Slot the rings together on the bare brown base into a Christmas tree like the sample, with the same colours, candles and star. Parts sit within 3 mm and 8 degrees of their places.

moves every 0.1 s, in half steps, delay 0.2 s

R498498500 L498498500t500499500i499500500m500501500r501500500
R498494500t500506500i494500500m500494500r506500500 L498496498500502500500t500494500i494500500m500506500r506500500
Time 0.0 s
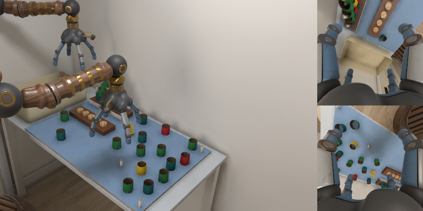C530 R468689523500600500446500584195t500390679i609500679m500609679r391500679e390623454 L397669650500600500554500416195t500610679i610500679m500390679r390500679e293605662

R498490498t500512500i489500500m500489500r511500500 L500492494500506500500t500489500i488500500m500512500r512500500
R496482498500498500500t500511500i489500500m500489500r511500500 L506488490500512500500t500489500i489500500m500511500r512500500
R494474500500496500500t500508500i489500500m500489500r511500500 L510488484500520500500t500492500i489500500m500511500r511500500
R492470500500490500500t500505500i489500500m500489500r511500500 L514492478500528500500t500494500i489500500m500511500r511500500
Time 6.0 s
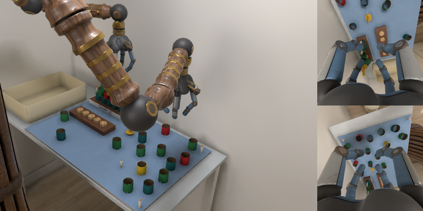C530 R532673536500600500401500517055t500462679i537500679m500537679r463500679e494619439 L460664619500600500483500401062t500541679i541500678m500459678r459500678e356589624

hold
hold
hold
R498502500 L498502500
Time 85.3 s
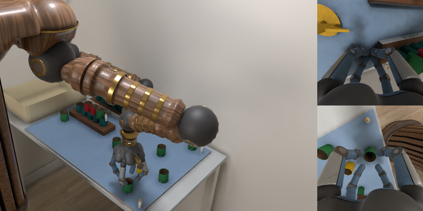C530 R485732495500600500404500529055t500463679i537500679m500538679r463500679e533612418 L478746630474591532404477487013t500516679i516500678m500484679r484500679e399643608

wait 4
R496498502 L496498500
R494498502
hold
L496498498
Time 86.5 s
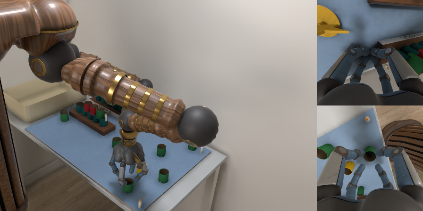C530 R484732495500600500404500529055t500463679i537500679m500538679r463500679e533612418 L477746630474591532403477487013t500516679i516500678m500484679r484500679e398643608

L486498508
L488498506
L486498498500502500500
L480498494500506500500
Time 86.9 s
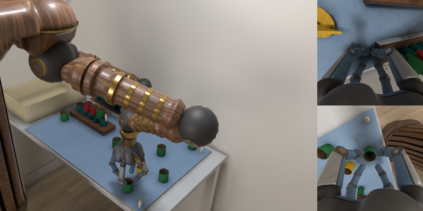C530 R484732495500600500404500529055t500463679i537500679m500538679r463500679e533612418 L475746632474591532403477487013t500516679i516500678m500484679r484500679e396643609

L476500492500506500500
L476500492500506500500
L476498494500506500500t500503502r499502501
L476498494500506500500r499503501
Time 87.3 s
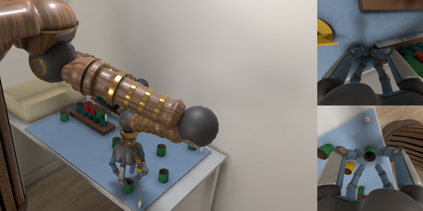C530 R484732495500600500404500530055t500463679i537500679m500538679r463500679e533612418 L472746630476591533403477491011t500514677i516500678m500484679r484498678e392644612

L474500494500506502500t500505503
L474500494500506502500t500506503r499504501
L474498496500506500500t500507503r498504501
L476498498500506500500r498504501
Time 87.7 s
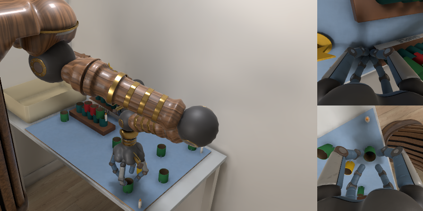C530 R484732495500600500404500529055t500463679i537500679m500538679r463500679e533612418 L468746628477591535403477496009t500513677i516500678m500484679r485498679e387645614

L482500500t500508503
Lt500508504r497503501
hold
Lt500507504
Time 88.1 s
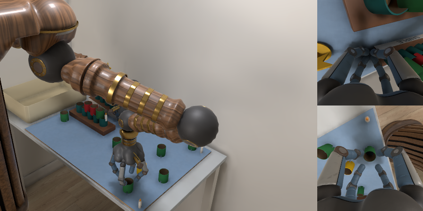C530 R484732495500600500404500529055t500463679i537500679m500538679r463500679e533612418 L465746627479591535403478500011t500515678i516500678m500484679r485500679e383645616

Lr497501501
hold
Lr498500501
Lt500503501r499499500
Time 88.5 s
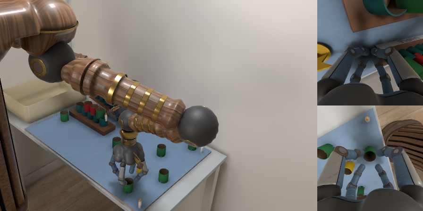C530 R484732495500600500404500529055t500463679i537500679m500538679r463500679e533612418 L465747628478591535403477500015t500519680i516500678m500484679r483502679e383646616

Lt500502500r501498499
Lt500501500r502498499
L498496500t500499500
L498486500t500498499
L500474500t500497498
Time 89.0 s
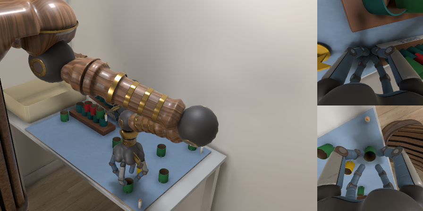C530 R484732495500600500404500529055t500463679i537500679m500538679r463500679e533612418 L465746628478591535403477499017t500520681i516500678m500484679r483500679e383646616

L504456504e504476512
L512442510498500498500t500498499e506468516
L528438526496498494500t500499500e508466514
L540442542494496490500t500501500i503500500m500498500r498500500
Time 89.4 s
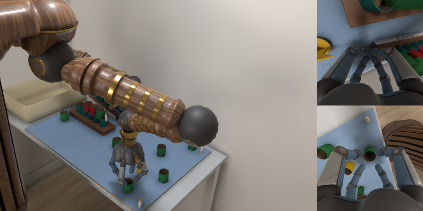C530 R484732495500600500404500529055t500463679i537500679m500538679r463500679e533612418 L467738629479591535402478500014t500517679i516500678m500484679r484500679e383641619

L542454560492496488500t500502500
L533468574492496488500t500503500i503500500m500497500r497500500
L515482578492496488500t500503500i503500500m500497500r497500500
L497492576492496488500e484490512
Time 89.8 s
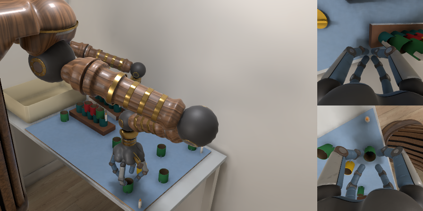C530 R484732495500600500404500529055t500463679i537500679m500538679r463500679e533612418 L476728641486595529401486498017t500519679i518500678m500482678r482500678e384635622

L488504564494498488500e480496512
L486510546498498490500
L490514522
L494512508500500498500
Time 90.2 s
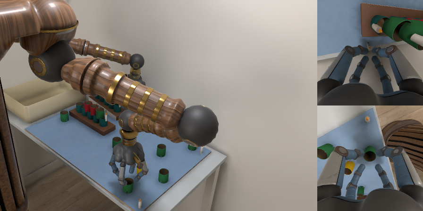C530 R484732495500600500404500529055t500463679i537500679m500538679r463500679e533612418 L475729655492597524400493496021t500521679i520500678m500480678r480500678e380635624

L498508500
hold
hold
hold
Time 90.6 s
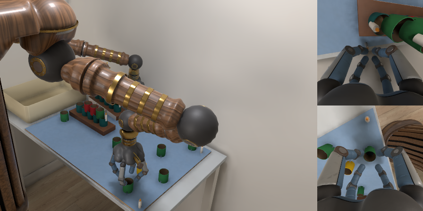C530 R484732495500600500404500529055t500463679i537500679m500538679r463500679e533612418 L475731656493597524400494496021t500521679i520500678m500480678r480500678e380636624

hold
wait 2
L498510500500500504500
L498522500502500508500
L498528500
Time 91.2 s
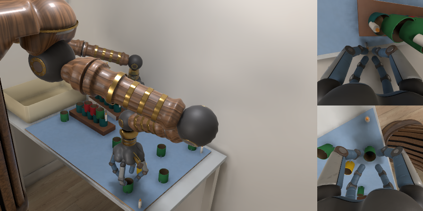C530 R484732495500600500404500529055t500463679i537500679m500538679r463500679e533612418 L475732656492597524400492496021t500521679i520500678m500480678r480500678e381636623

L498528500
L496530500
L496528500
L498524500
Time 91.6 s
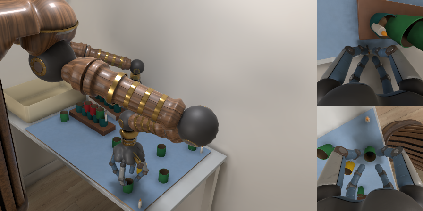C530 R484732495500600500404500529055t500463679i537500679m500538679r463500679e533612418 L475738656489596525401490496021t500521679i520500678m500480678r480500678e384638620

L498520498t500498500i499500500m500501500r502500500
L496514498t500497499i497500499m500503499r503500499
L496506498t500498500i499500500m500501500r501500500
L498500500t500498499i498500499m500503499r502500499
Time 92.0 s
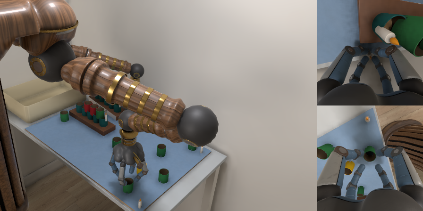C530 R484732495500600500404500529055t500463679i537500679m500538679r463500679e533612418 L475743656489596525401490496019t500519678i519500678m500481678r481500678e386641618

Lt500496498i494500497m500506497r506500497
Lt500496501i497500501m500503501r504500501
hold
Lt500502500i502500500m500498500r498500500
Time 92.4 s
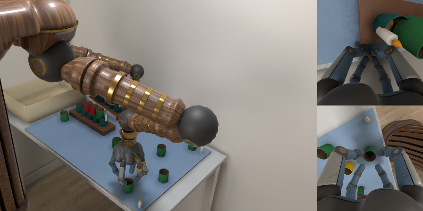C530 R484732495500600500404500529055t500463679i537500679m500538679r463500679e533612418 L475744656489596525401490496012t500516677i516500676m500485677r484500677e386641618

Lt500499497i497500497m500504496r503500496
Li496500497m500505496r504500496
Lt500497499i496500498m500505498r505500498
Lr503500499
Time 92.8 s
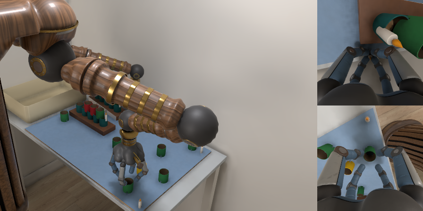C530 R484732495500600500404500529055t500463679i537500679m500538679r463500679e533612418 L475744656489596525401490496010t500515677i515500677m500485676r486500676e386641618

hold
L496490498
L496478498e504486508
L496458500
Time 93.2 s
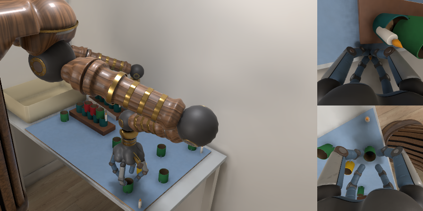C530 R484732495500600500404500529055t500463679i537500679m500538679r463500679e533612418 L475744656489596525401490496010t500515678i515500677m500486677r486500677e386641618

L496432500
L494412494
L490402490e482460528
L484402482498502502500e478458528
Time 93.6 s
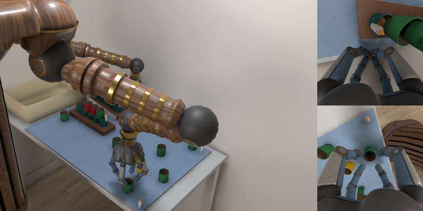C530 R484732495500600500404500529055t500463679i537500679m500538679r463500679e533612418 L474730656490596525401491496010t500515678i515500677m500486677r486500677e381635623

L474404472498504502500e470464528
L462414460e460472528
L448428448498504500500e450482526
L434446442498506502500e442492522
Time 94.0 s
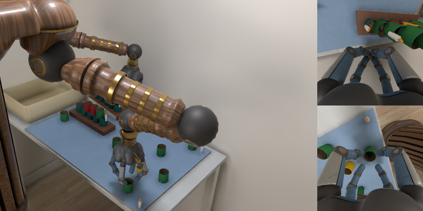C530 R484732495500600500404500529055t500463679i537500679m500538679r463500679e533612418 L469709650490596526400491498009t500515678i515500677m500486677r486500677e372627631

L424464441498506502500e438498518
L416480445498506502500
L408494451498508502500
L402506459498508502500
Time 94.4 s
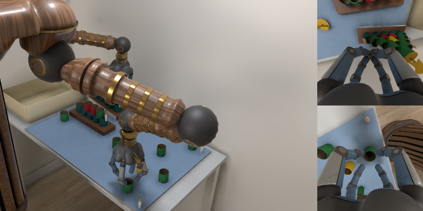C530 R484732495500600500404500529055t500463679i537500679m500538679r463500679e533612418 L454700637492596526400491503009t500515678i515500677m500486677r486500677e357626635

L398514471498506502500e412512503
L398520483500506502500e408506501
L398526497500508502500e406508495
L400530507498508502500e402506491
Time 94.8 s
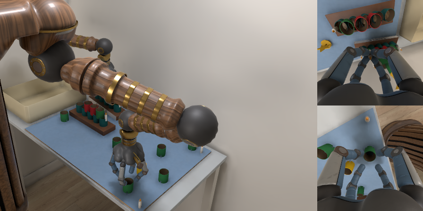C530 R484732495500600500404500529055t500463679i537500679m500538679r463500679e533612418 L433703631493596527401491509009t500515678i515500677m500486677r486500677e336629636

L402532517498506502500e402498489
L406534525498506502500
L412536531500506502500
L424534529500506500500
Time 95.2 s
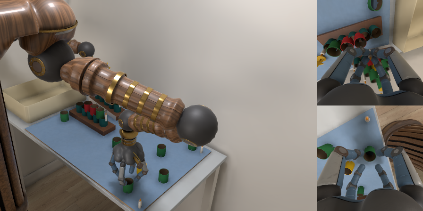C530 R484732495500600500404500529055t500463679i537500679m500538679r463500679e533612418 L412710635494596527402490515009t500515678i515500677m500486677r486500677e314629633

L442530526500504500500
L462526520500502500500i497500499
L480520510
L490514502t500497498
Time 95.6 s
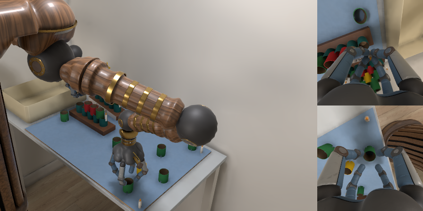C530 R484732495500600500404500529055t500463679i537500679m500538679r463500679e533612418 L399717641496596527402490518010t500515678i515500677m500486677r486500677e300629629

hold
hold
hold
hold
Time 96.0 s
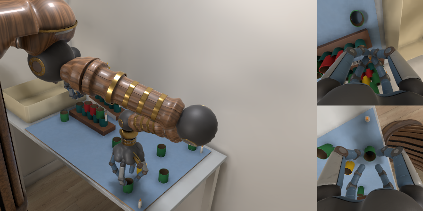C530 R484732495500600500404500529055t500463679i537500679m500538679r463500679e533612418 L398719641495596527402490518009t500514677i515500677m500486677r486500677e299630629

Lt500498499r503499499
hold
hold
hold
Lr503500498
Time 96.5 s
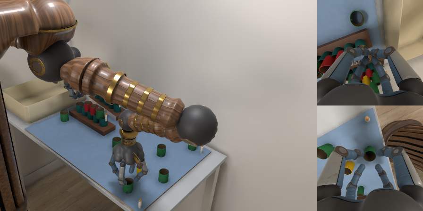C530 R484732495500600500404500529055t500463679i537500679m500538679r463500679e533612418 L398719641495596527402490518010t500515677i515500677m500486677r486500677e299630629

L500500498
hold
hold
hold
hold
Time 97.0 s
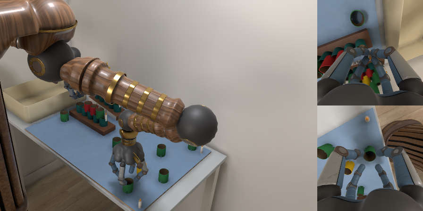C530 R484732495500600500404500529055t500463679i537500679m500538679r463500679e533612418 L398719641495596527402490518009t500515677i515500677m500486677r486500677e299630629

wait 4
R500510500500498500500 L498500502488502500500i496500498
R500522500 L498502504476502500500
R500528500 L498504506470500498500
R500528500t500502500i497500500m500497500r502500500 L498506504472500498500r503500499
R498526500t500504500i495500500m500495500r505500500 L498512502484500498500m501505497
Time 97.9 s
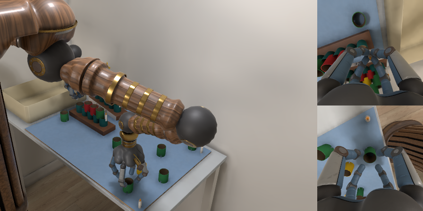C530 R484736496500600500404500529055t500463679i537500679m500538679r463500679e533615419 L398720641496599512402493520009t500515677i515500677m500486677r486500677e299630629

R498520498t500504500m500495500 L498518500e506504500
R498512498t500504500i496500500m500495500r505500500 L498518498500500500500
R500506498t500502500i496500499m500496499r503500499 L498514500t500498499i497499499m500503499r502500499
R500504498t500505498i492500497m500492497r507500497 L498514500t500499500i499500500m500501500r501500500
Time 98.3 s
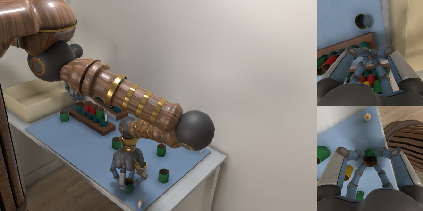C530 R484741496500600500404500529047t500467678i533500679m500533679r467500679e532618419 L398723641496600505402495520009t500515677i515500677m500486677r486500677e299631628

L498512500t500501500i501500500m500499500r499500500
L498508498t500501500r499500500
R498498500m500495498 L498504496t500502500i502500500m500498500r498500500
R498486500t500503499 Lt500502500i502500500m500498500r498500500
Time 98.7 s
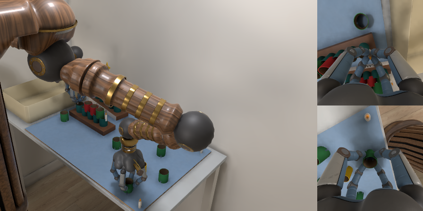C530 R484742496500600500404500529042t500469678i530500678m500530678r469500678e532618419 L398726642496600505402495520012t500516678i516500677m500485677r485500677e299632628

R498470502 L500500498t500502500r498500500
R492446512500502500500 Lt500503501i502500501m500497501r497500501
R482430526500506500500 L498496500i502500501m500497501r496500501
R472430546500514500500 L498484500t500502501i503500501m500497501
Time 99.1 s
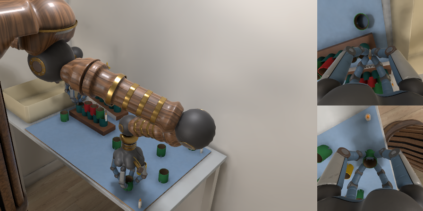C530 R484735497500600500404500529042t500469678i530500678m500530678r469500678e533615420 L398727641496600505402495520017t500519678i518500678m500482677r483500677e299633628

R460436566500520500500 L496466500r498500501
R453446578500520500500 L492438500500498500500t500501500
R451456582500520500500 L482414502500496500500
R449462584500522500500 L464404504502492498500e460452502
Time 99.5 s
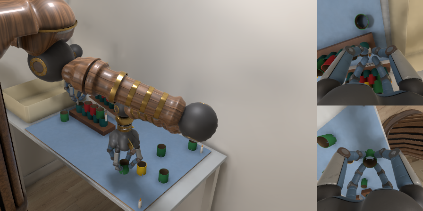C530 R476721510500600500409500541042t500469678i530500678m500530678r469499678e536617431 L397719642496600505402495520021t500520679i521500679m500480678r479500679e297629628

R447466586500522500500 L448404506504488496500t500503500i503500500m500497500r497500500e442450492
R447470586500522500500 L432412506506486496500t500506500i506500500m500494500r494500500e428456479
R449472586502522500500 L420422507506484496500t500503500i503500500m500497500r497500500e418462467
R449474586502520500500 L412430511506482494500t500506500i506500500m500493500r493500500e416464457
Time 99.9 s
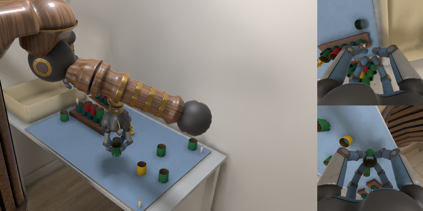C530 R466713529500600499417500556042t500469678i530500678m500530678r469499678e535628454 L387699643498600509401497511027t500524679i523500678m500477678r477500679e284619626

R449476586500520500500 L408436511506482494500t500503500i503500500m500496500r497500500
R449480588502520500500 L408444511504482494500t500508500i508500500m500492500r492500500
R449480586502520500500i495499498m499495498r505501498 L410452509504482494500t500510500i510500500m500490500r490500500
R451480586502520500500e463516600 L422466507506484496500t500508500
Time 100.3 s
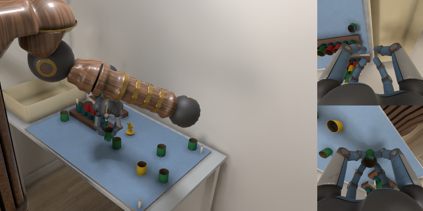C530 R454708549500600499427500569042t500469678i530500678m500530678r469499678e529636477 L367685646502599513400502498039t500530679i529500678m500471678r471500679e264612614

R451482586502520500500e459510598 L440482506506486496500m500495501
R451484588502520500500e455508594 L464498504
R451486588502520500500e451506590 L484510500500496500500
R451486586502520500500e449504586 L496508498500498500500
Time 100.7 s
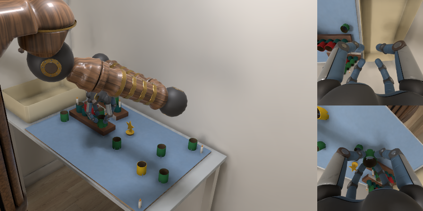C530 R443704569500600499439501579042t500469678i530500678m500530678r469499678e520639499 L353681648504598517401506488055t500538679i537500678m500463679r463500679e252610602

R451488586504520500500e445500584
R449488586504520500500e443496580
R449490588504520500500e441494578
R449492588504522500500e437492576
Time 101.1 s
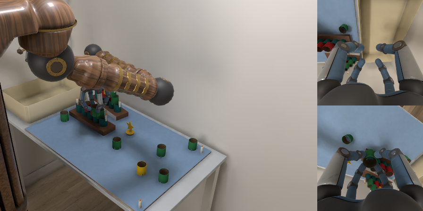C530 R432702589500600499452501588042t500469678i530500678m500530678r469499678e508639518 L353682649504599517401506487056t500538679i537500678m500462679r462500679e252611602

R451494588502522500500e435488572
R451496588502522500500e432486568 L502498496
R451502588504522500500i495498498m498495498e430486564
R453508586504522500500e426488559
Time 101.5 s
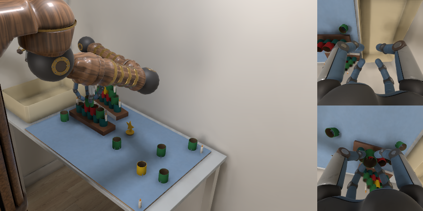C530 R421701609500600498468502595042t500469678i530500678m500530678r469499678e493636535 L353682648504599517401506487056t500538679i537500678m500462679r462500679e252611602

R453514584504522500500e422488555
R457528580504522500500
R464540568504520500500
R478550544506512500500
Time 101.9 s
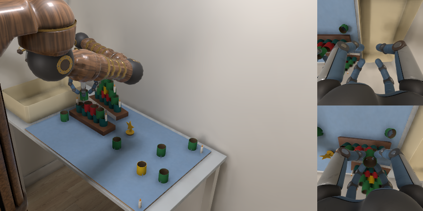C530 R410705628500600498485502599042t500469678i530500678m500530678r469499678e476634547 L353682648504599517401506487056t500538679i537500678m500462679r462500679e252611602

R490552522506504500500
R500542506504502500500
R504524500
R504510498
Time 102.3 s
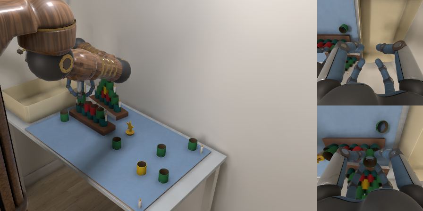C530 R406715634500600499491501600042t500469678i530500678m500530678r469499678e467637550 L353682648504599517401506487056t500538679i537500678m500462679r462500679e252611602

hold
hold
hold
hold
hold
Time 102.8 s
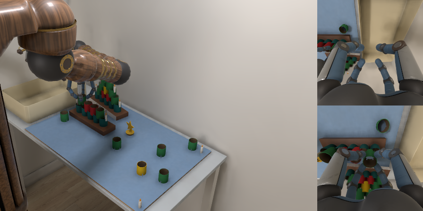C530 R407717635500600500491500600042t500469678i530500678m500530678r469499678e467638549 L353682648504599517401506487056t500538679i537500678m500462679r462500679e252611602

hold
R504498494t500504498i496498498r505502498
L502498496
hold
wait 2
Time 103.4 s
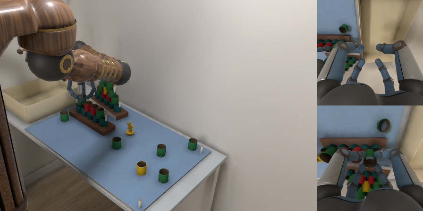C530 R407717634500600500491500600041t500469678i530500678m500530678r469500678e468638549 L353682648504599517401506487056t500538679i537500678m500462679r462500679e252611602

R500502498
R500508498500498498500e492494506
R500512498
R502514498
R502514496
